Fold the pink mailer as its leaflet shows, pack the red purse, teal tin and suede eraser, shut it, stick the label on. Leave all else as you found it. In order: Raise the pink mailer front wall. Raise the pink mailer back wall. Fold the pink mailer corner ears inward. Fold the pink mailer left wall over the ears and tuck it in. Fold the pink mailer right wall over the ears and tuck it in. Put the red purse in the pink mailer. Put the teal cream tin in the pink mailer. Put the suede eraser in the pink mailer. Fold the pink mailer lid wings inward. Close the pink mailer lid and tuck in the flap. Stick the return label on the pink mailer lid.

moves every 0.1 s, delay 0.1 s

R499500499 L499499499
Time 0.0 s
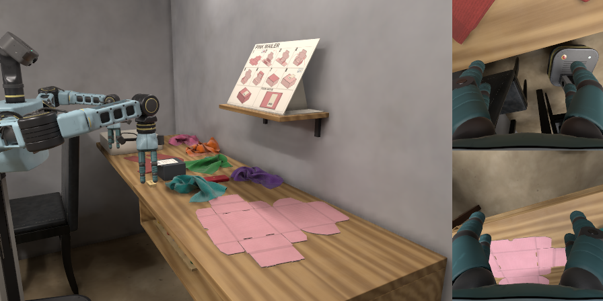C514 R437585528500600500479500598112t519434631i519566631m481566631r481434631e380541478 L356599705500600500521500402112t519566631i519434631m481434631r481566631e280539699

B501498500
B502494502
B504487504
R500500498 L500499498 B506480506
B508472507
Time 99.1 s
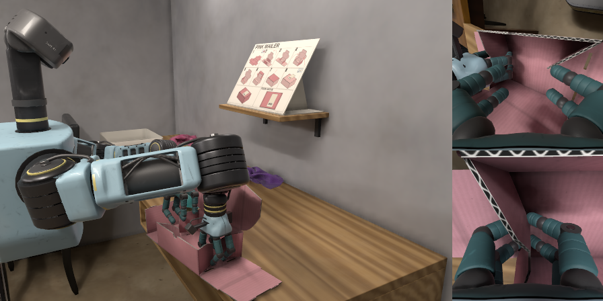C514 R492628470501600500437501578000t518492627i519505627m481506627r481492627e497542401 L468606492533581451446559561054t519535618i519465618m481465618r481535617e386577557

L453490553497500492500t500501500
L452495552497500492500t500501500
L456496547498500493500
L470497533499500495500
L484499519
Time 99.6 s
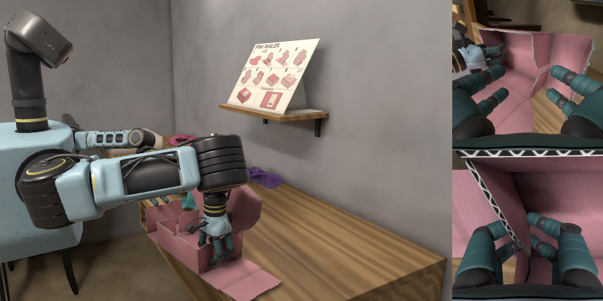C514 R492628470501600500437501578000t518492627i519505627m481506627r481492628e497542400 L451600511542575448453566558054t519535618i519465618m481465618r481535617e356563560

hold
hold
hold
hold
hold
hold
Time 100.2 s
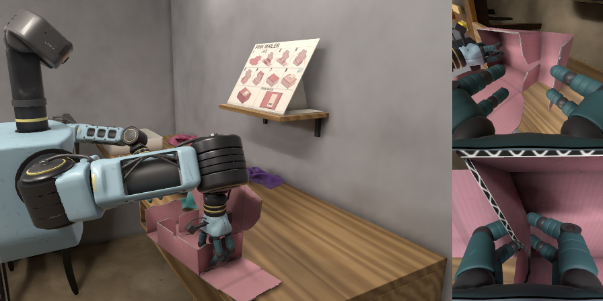C514 R492628470501600500437501578000t518492627i519505627m481506627r481492628e497542401 L447600516543574448455568558054t519535618i519465618m481465618r481535617e349556559

Le501504499
Le499508499
Le500515498
Le500519497
Le500524496
Le501530494
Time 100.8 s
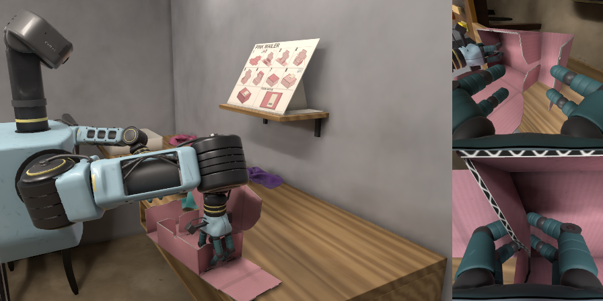C514 R492628470501600500437501578000t518492627i519505627m481506627r481492628e497542401 L447600516543574448455568558054t519535618i519465618m481465618r481535617e349560559

Le501537492
L499503503497500498500e496540487
L492509510491501493500e481545476
L486514517486501489500e469546466
L480522523481500485500
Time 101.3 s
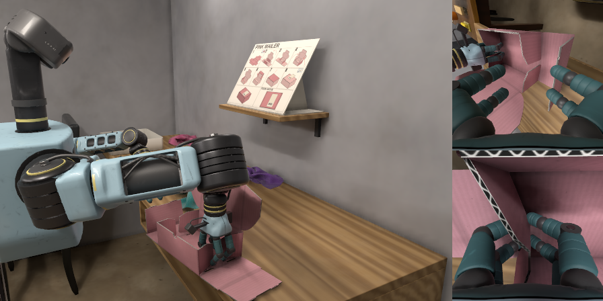C514 R492628470501600500437501578000t518492627i519505627m481506627r481492627e497542401 L447600516544571446457570556054t519535618i519465618m481465618r481535617e348573555

L479533524477499482500
L482546521474499479500
L489560513472499478500
L499563501474499479500
L511553486479500483500
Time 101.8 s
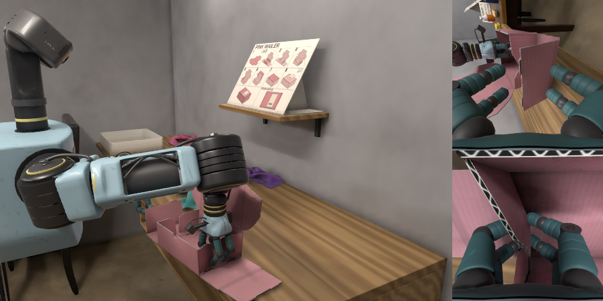C514 R492628470501600500437501578000t518492627i519505627m481506627r481492628e497542401 L439613524558539428477592531054t519535618i519465618m481465618r481535617e337594535

L521535474486500488500
L526518469
L525503470
L520490477
L515480485e501499503
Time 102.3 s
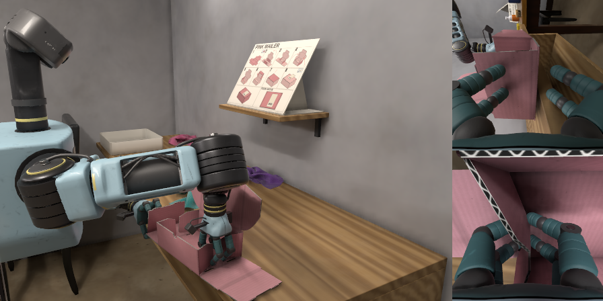C514 R492628470501600500437501578000t518492627i519505627m481506627r481492628e497542401 L446626516562513423493599511054t519535618i519465618m481465618r481535617e345606524

L513474493m500499499e501497508
L514471496e503497510
L518470497e509498511
L523471496e514499512
L528474492502500501500
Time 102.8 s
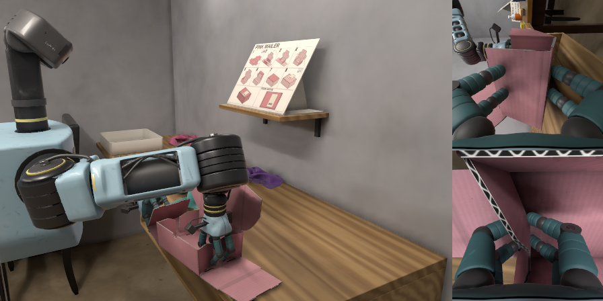C514 R492628470501600500437501578000t518492627i519505627m481506627r481492628e497542401 L451616512562514423492599512054t519536618i519465618m481465617r481535618e346606527

L528479488505500504500
L525486485511499509500
L520493484517500514500t500499500
L516498485522500518500
L513502487526500521500r500501501
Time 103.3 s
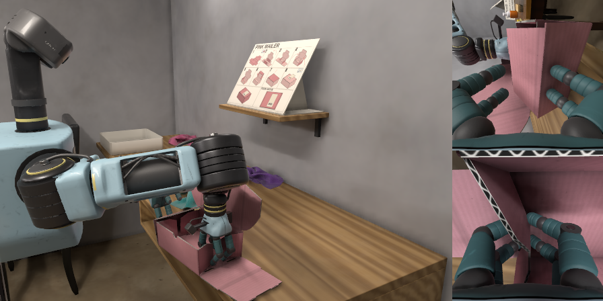C514 R492628470501600500437501578000t518492627i519505627m481506627r481492628e497542401 L460609508561526425485597521054t519535618i519465618m481465617r481535618e353604534

L511504489528500522500
L509505491529499523500
L508507493530499524500t500501500
L507508495530499524500
L507510496530499524500
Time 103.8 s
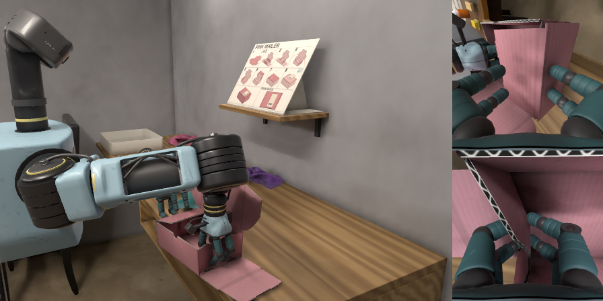C514 R492628470501600500437501578000t518492627i519505627m481506627r481492628e497542401 L464611503546567442459574553053t519535618i519465618m481465617r481536618e366595547

L506511497529499524500r500499500
L505513497529499523500
L505514497527500522500r500499499
L504516497525500520500r500499499e553485492
L503518497522500518500e545480495
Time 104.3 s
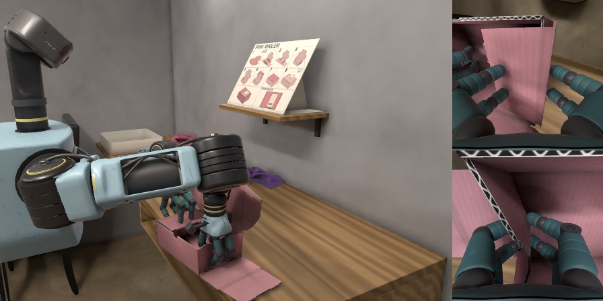C514 R492628470501600500437501578000t518492627i519505627m481506627r481492628e497542401 L465616502523593472442537573054t519535618i519465618m481465617r481536618e390592547

L502518499518500515500e536478498
L501516500514500511500m500499500e526481499
Li500499500m500499501e516488499
L501505500504500503500
hold
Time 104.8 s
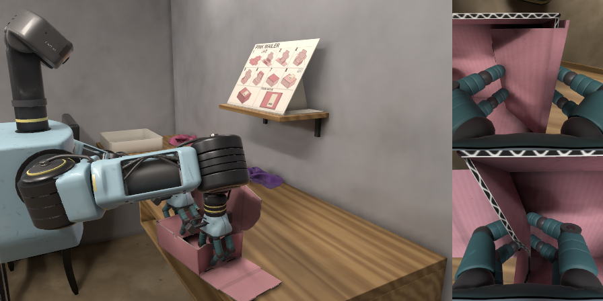C514 R492628470501600500437501578000t518492627i519505627m481506627r481492627e497542401 L465622502502600498438503578054t519535618i519465618m481465617r481535617e403585546

hold
hold
L500505502t500493495i500499500r500493495
L498508504i500500501
L497511505t500494495i500500501r500494495
L497512505t500498500i500506499m500506499r500496500
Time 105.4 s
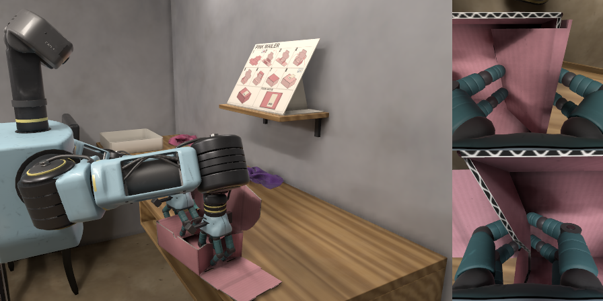C514 R492628470501600500437501578000t518492627i519505627m481506627r481492627e497542401 L465623502501600499438501578050t519532615i519465617m481464618r481532615e404584546

L498512504t500499501i500508498m500507498r500496500
L498511504t500498500i500509496m500508497r500496499
L498509504t500497498i500506497
L498507504
Lt500498498i500504498m500503498r500498498
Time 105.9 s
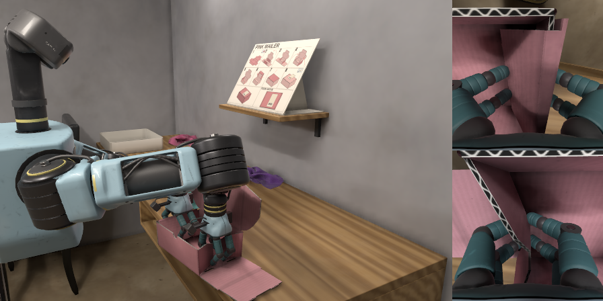C514 R492628470501600500437501578000t518492627i519505627m481506627r481492627e497542401 L464627504501600499438501578039t519527613i519471615m481471616r481525612e401585547

Li500504497m500504497r500498498
Lt500499499i500505497m500504497
R501501500500500500500 Lt500498498i500505496m500505496r500498498
Lm500504496r500498498
L501500500i500504497
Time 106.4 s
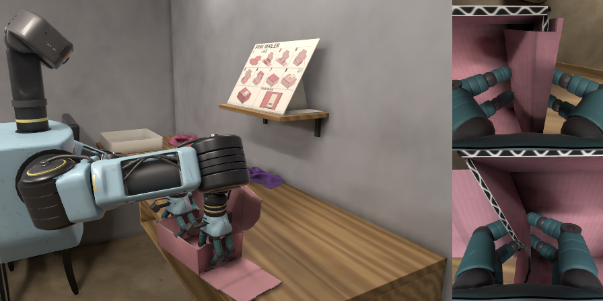C514 R492628470501600500437501578000t518492627i519505627m481506627r481492627e497542401 L463628504501600499438501578034t519525611i519474613m481474613r481523610e400586547

R500501500 Lt500497498i500504496m500504496r500497498
Lt500496498i500505496m500504496r500496498
Lt500495498i500506496m500505496r500495497
Rt501511495i500483490m500483490r500518490 Li500506497m500505497r500494497
R499507499t501517491i500474483m500474483r500526483 L499498499t500496499m500505498r500494497
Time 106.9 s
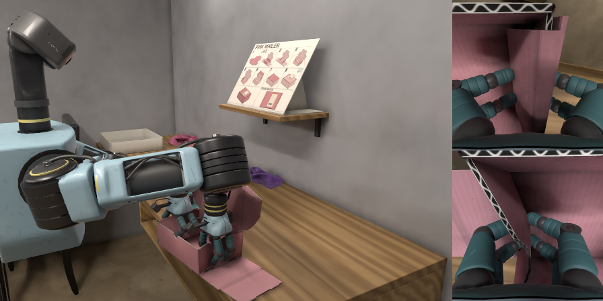C514 R492628470501600500437501578000t518492628i519506628m481506628r481492628e497541400 L464628505501600499438501578025t519520608i519479608m481479608r481520608e400586547

R499514499500500501500t501518490i500473481m500473481r500528481 L500496498500499501500t500496499i500505498r500493497
R499516498 L500497499t500496499i500505498m500504499r500492497
R499517498i500474482m500474482 L500500500t500495498i500506498m500505499
L500504501m500505498r500492495
L500505501501500500500t500495497i500507497r500491495
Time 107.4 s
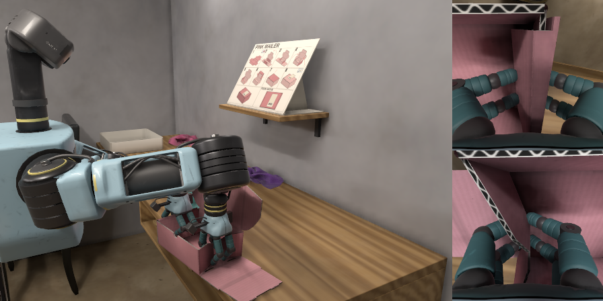C514 R492628470501600500437501578000t518492627i519505627m481506627r481492628e497542400 L463627505500600499437501578019t519518608i519482607m481482607r481518608e401585547

L500505501t500495496i500507496m500506497r500491494
R499516498500500501500 L499504502t500494496i500508496m500507497r500490494
L499505502m500507496r500490493
Lt500494496i500509496m500508496r500489493
L499505502
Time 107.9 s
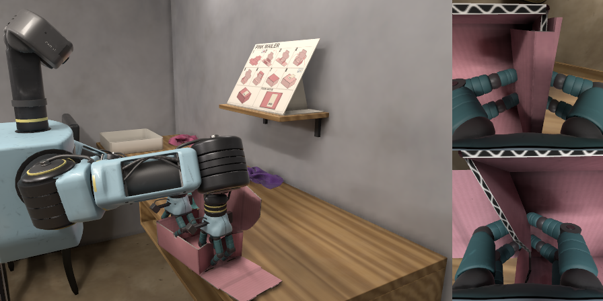C514 R492628470501600500437500578000t518492627i519505627m481506627r481493628e497542400 L463628505501600500437501578018t519517607i519482607m481483607r481517608e400586547

L498504503t500493496i500510495m500509496r500489492
L498505503
Lt500493495i500511494m500510495r500488491
L498505504
Lt500493495i500512493m500511494r500487490
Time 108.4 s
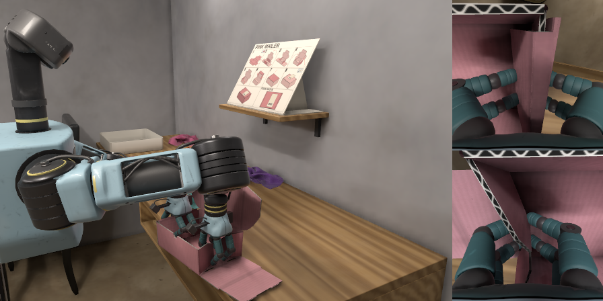C514 R492628470501600500437500578000t518492627i519505627m481506627r481493627e497542400 L463628505501600500437501578017t519516607i519482607m481483607r481516607e400586547

hold
Lt500492495i500513493m500512494r500486490
L498505503
Lt500493494i500513493m500512493r500487489
Lt500493494r500487489
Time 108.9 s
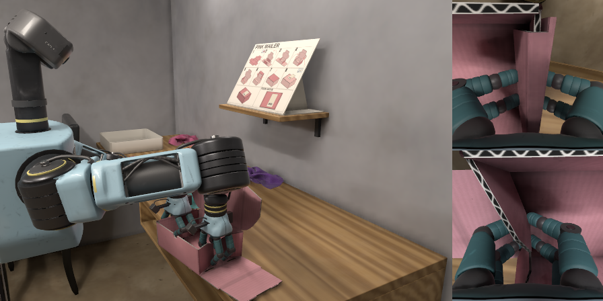C514 R492628470501600500437500578000t518492627i519505627m481506627r481493627e497542400 L462629506501600500437500578012t519513606i519485605m481485605r481513606e399586547

Lm500510495
Li500509496m500508497
Lt500495495i500506498m500505499r500490492
Lr500491493
Li500506497
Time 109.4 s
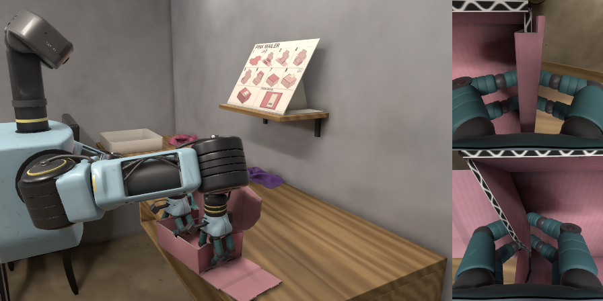C514 R492628470501600500437500578000t518492627i519505627m481506627r481493627e497542400 L462630506500600500437500578004t519510605i519490604m481490604r481510604e399586547

Lm500505497
hold
Lt500496494
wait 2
L501502500t500497496i500504498m500503498r500494496
L500503501t500499500i500501500m500501500r500499500
L500508501t500502500i500498500m500498500r500502500
L500514501
L500516501t500501500
L500512501
hold
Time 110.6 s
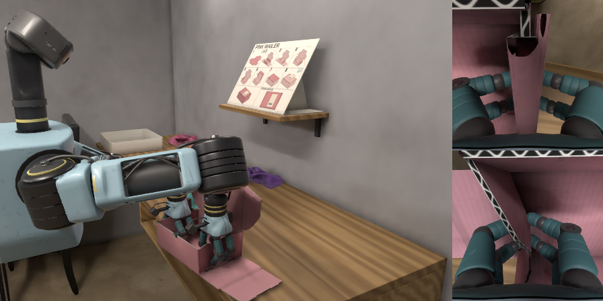C514 R492628470501600500437500578000t518492627i519505627m481506627r481493627e497542400 L462632506501600500437500578009t519512606i519488605m481488604r481512604e398587547

L500509501
Li500501500r500499500
Lm500501500
hold
hold
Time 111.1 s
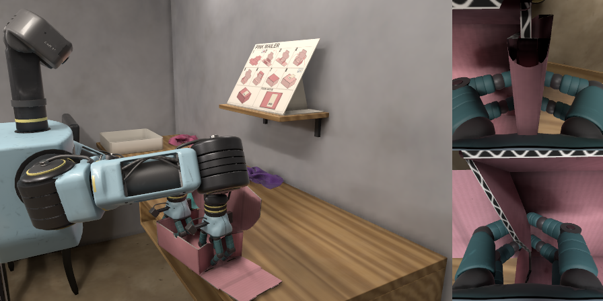C514 R492628470501600500437500578000t518492627i519505627m481506627r481493627e497542400 L462632506501600500437500578008t519512606i519488605m481488604r481512604e398587547

R499514499t501514494i500479487m500479487r500522487 L500507501t500498503i500496504m500496505r500504505
R499511499t501511495i500482490m500483490r500519490 L500505501
R499508499t501509497i500485492m500485492r500516492 L500504501t500498503r500504504
R499506499t501508498i500487494m500487494r500514494 L500503501t500501500i500501500m500501500r500499500
Rt501507498i500489495m500489495r500512495 L500502501t500499498i500505498m500505497r500495497
R499506498t501506498i500490495m500490495r500511495 Lt500497496i500508495m500508495r500492495
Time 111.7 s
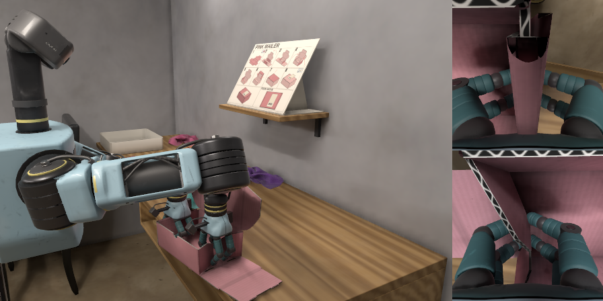C514 R492628470501600500437500578000t518492627i519506627m481506628r481492628e497542400 L462632506500600500437500578010t519511609i519485608m481485609r481515609e398587547

R499506498i500490495m500490495r500510495 Lt500497497i500506496
Rt500505499i500491496m500491496r500510496 L500503501t500496498i500506498m500506498r500495498
R498506498500503500500r500509496 L503502502499502500500m500505498
R497506497500505500500m500492496 L505502504499505500500
R496506497500507500500 L508503506499507500500
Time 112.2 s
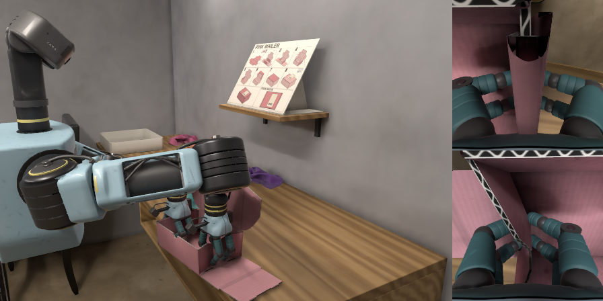C514 R492627470500600500438500578000t518492628i519506628m481507628r481492628e497542400 L462632506500600500438500578005t519510607i519489607m481489607r481511607e398587547

R496506497500508501500t501504499i500491496 L509503507500509500500r500495497
R496506496500509501500 L510503507500509500500
R496506496500509501500r500509496 L510503507500509501500
R495506496499509500500e500500501 L510503507499509501500
R495506497499509500500e500499501 L510503506499509501500
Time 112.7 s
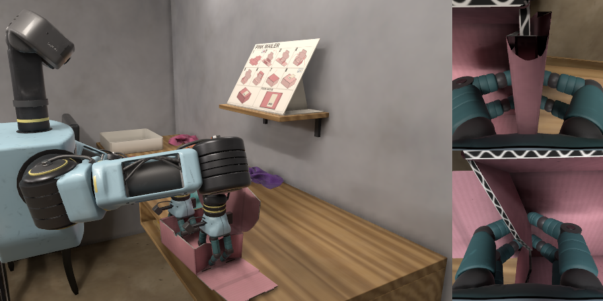C514 R491627469500600501446500584000t518492628i519507628m481507628r481492628e497542399 L465632509501600500446500584005t519510608i519489607m481490607r481511607e400585547

R496506497e500500501 L507506504
R497507498e500502502 L504509503500504500500
R498507498e500502501 L502511501
Re500502501 L501512501
L501513501
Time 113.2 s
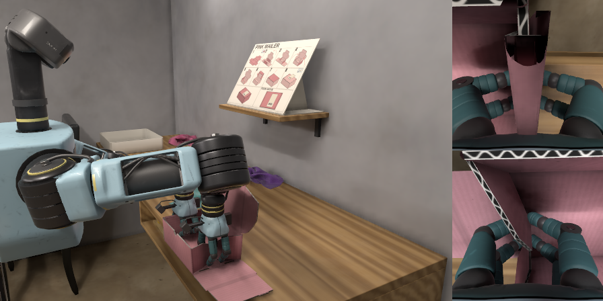C514 R490627469500600500453500588000t518492628i519507628m481507628r481492628e497541400 L467632510501600500453500588004t519510607i519489607m481490607r481510607e401585547

hold
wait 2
R499505499t500502499i500496498m500496498r500504498
R499503499t500500501i500500501m500499500r500499500
R500500499500500500500t500498500i500502500m500502500r500498500
R500498500500500499500t500496500i500504500m500504500r500496500
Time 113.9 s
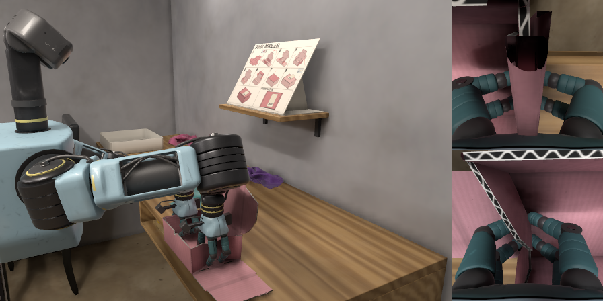C514 R490627469500600500453500588000t517492628i519507628m481508628r481490628e497541400 L467632510501600500453500588004t519510607i519489607m481490607r481510606e401585547

R498496505503500495500t501487501i500513501m500513501r500489501
R496494512505499491500t501484502i500516502m500514502r500485502
R494494520508499485500t501488502i500513502m500512502r500484502
R494494525510498481500t500495501r500487501
R498495530511499480500t500499501i500503501m500504501r500492501
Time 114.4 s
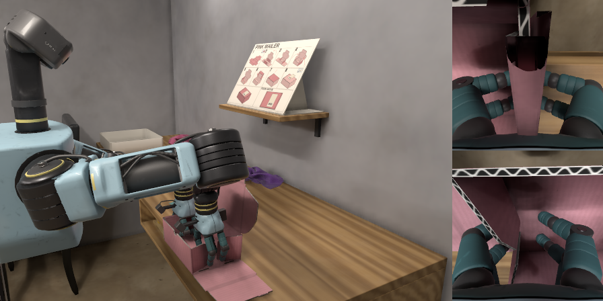C514 R489626472511599506452500588032t518475630i519523630m481522630r481474631e496539401 L467632510501600500453500588004t519510607i519489607m481490607r481510606e401585547

R502497533510499482500e492491527
R508498531507500488500t500501500i500497500m500497500r500504500
R510497525t500506499i500491498m500491498r500512498
R504488509t500505499i500492498m500492498
R496475493500499500500i500498500m500498500r500508499
